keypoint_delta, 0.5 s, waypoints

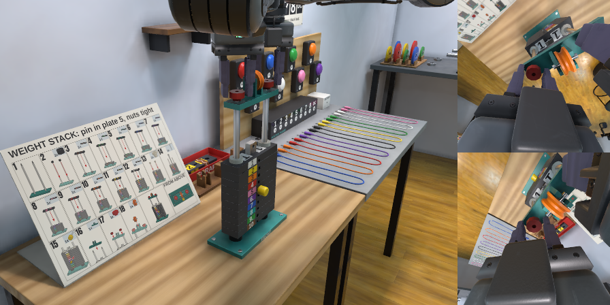R 86 207 886, 0 100 1, -98 0 -17, 39. L 17 207 792, 0 100 0, 98 0 18, 39. Base. Camera 577, 0 40 92, 100 0 0

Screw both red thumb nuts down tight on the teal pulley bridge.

R500500500462500545538501455 L500500501463500542539500453
